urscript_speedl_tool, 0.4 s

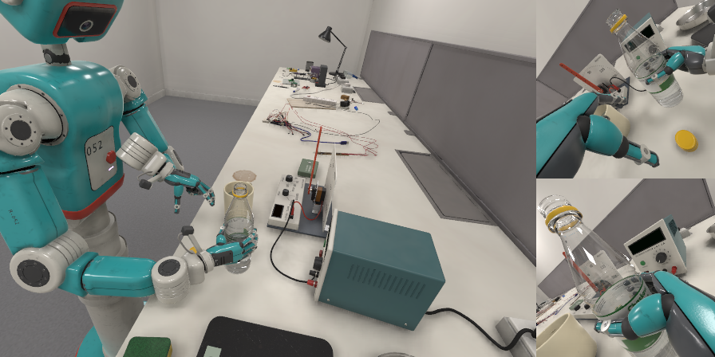R -28 394 433, 21 2 98, 98 -5 -20, 52, tips 14 0 82, 13 63 82, 2 62 83, -8 63 80, -19 69 67. L -132 377 482, 25 95 -19, -95 20 -25, 63, tips 10 8 81, 16 -69 82, 4 -70 83, -7 -26 44, -15 -26 39. Camera 493, 4 52 86, 100 -8 0

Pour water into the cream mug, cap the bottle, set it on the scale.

speedl(in_tool([0.000, 0.000, 0.000, 0.00, 0.00, 0.00]), a=5) # right
rq_move(106) # right
set_thumb([0.000, 0.000, 0.000]) # right
set_index([0.000, 0.000, 0.000]) # right
set_middle([0.000, 0.000, 0.000]) # right
set_ring([0.000, 0.000, 0.000]) # right
set_little([0.000, 0.000, 0.000]) # right
speedl(in_tool([-0.032, -0.038, -0.050, 0.38, 0.32, -0.47]), a=5) # left
rq_move(0) # left
set_thumb([0.000, 0.000, 0.000]) # left
set_index([0.000, 0.000, 0.000]) # left
set_middle([0.000, 0.000, 0.000]) # left
set_ring([0.000, 0.000, 0.000]) # left
set_little([0.000, 0.000, 0.000]) # left
